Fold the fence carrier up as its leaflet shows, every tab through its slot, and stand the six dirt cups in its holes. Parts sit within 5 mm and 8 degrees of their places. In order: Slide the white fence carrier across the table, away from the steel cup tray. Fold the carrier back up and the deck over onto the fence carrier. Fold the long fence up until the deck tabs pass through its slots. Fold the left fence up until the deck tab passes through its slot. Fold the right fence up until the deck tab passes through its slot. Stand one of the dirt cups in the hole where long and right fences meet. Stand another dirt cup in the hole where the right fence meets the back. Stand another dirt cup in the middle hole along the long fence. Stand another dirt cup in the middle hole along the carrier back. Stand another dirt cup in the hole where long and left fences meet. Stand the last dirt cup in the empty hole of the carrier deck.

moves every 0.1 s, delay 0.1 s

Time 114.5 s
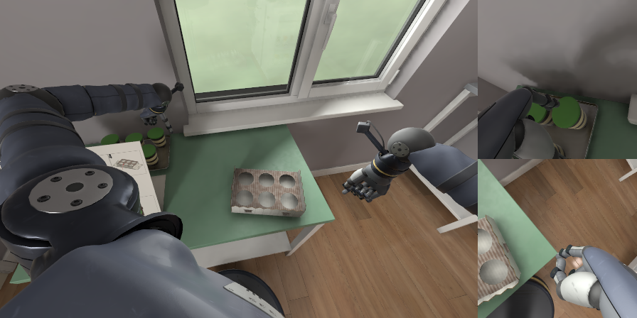C552 R580627310441577475570564530000t533578595i529609621m505540564r490537559l478538554e620569239 L416638403500600499585499447095t515509624i523401626m506396625r490460566l478461560e400559324 E536552

L467518517501498501500
L482520509
L494515504
hold
hold
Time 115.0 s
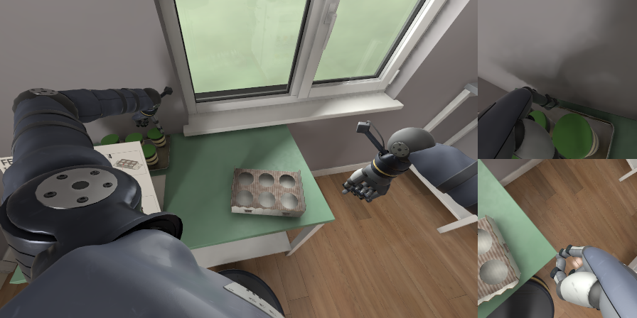C552 R580628310441576475570564530000t533578595i529609621m505540564r490537559l478538554e620569239 L403647409500600499586500449095t515509624i523401626m506396625r490460566l478461560e403562327 E536552

hold
hold
hold
L501500500
hold
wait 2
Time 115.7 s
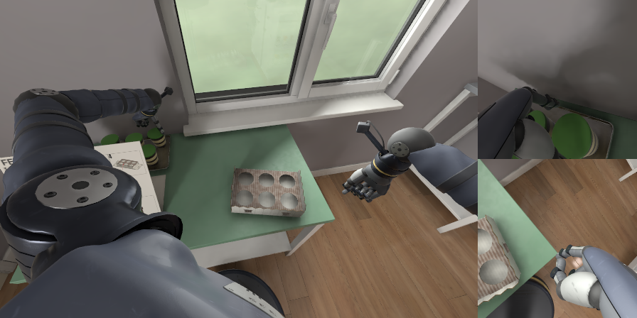C552 R580628310441576475570564530000t533578595i529609621m505540564r490537559l478538554e620569239 L404647409500600500586500449095t515509624i523401626m506396625r490460566l478461560e403562327 E536552

L500512501t500494500i500500499m500506500
L501524502t500488500i500506499m500512500
L501524501t500488500m500512500
L501517500t500489500m500512500e507505505
L500509499t499488500i501507499m500512500e505502505
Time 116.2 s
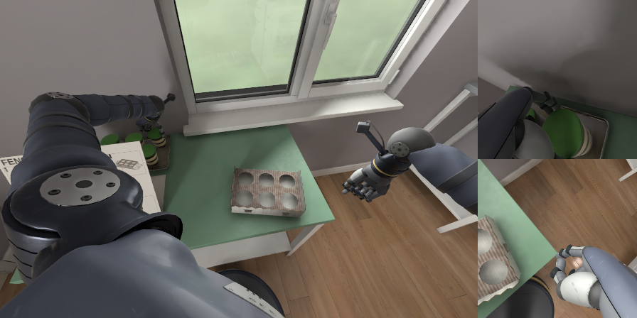C552 R580628310441576475570564530000t533578595i529609621m505540564r490537559l478538554e620569239 L404655410500600500586500449075t516497624i523408626m506408625r490460566l478461560e406566329 E536552

L500503500t499499500i500510500m500510500
Li500511500m500499500
Lt500492500i500497500m500502499r500500499l501500499
Lt501483500i500497500m500503499r500500497l501500497
L500498499t502479499i499499500m500506499
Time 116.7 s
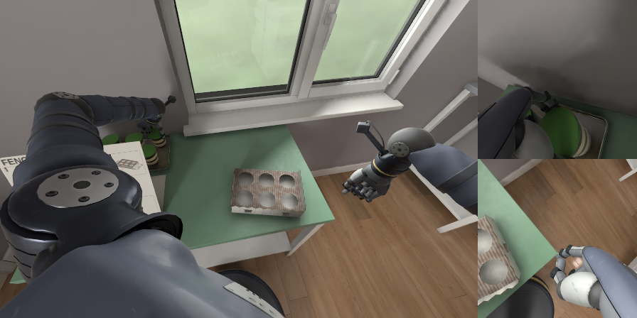C552 R580628310441576475570564530000t533578595i529609621m505540564r490537559l478538554e620569239 L404657410500600500586500449068t515495624i524412626m506412625r490460566l479461559e408566330 E536552

L500489499t501484499i499505500m500508499r500500497
L501476500i499508500m500511499r500500497l501500497
L510460499500504500500t500488499m500512499
L524450498500509500500r500500497
L540456496500515500500t500486500i500506501r500500497l500500498
